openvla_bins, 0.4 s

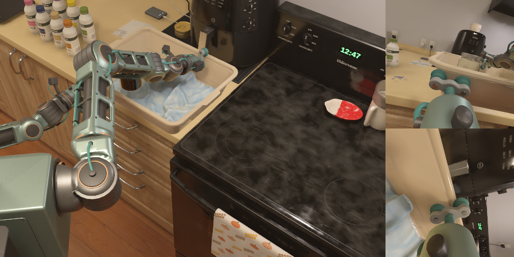R 37 -256 1608, 59 -30 75, 22 -84 -50, 0. L -358 -173 1550, 60 -65 46, 79 44 -42, 0. Camera 1127, 0 -69 -73

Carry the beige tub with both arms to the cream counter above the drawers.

94 113 161 128 128 128 0 93 114 161 128 126 128 0
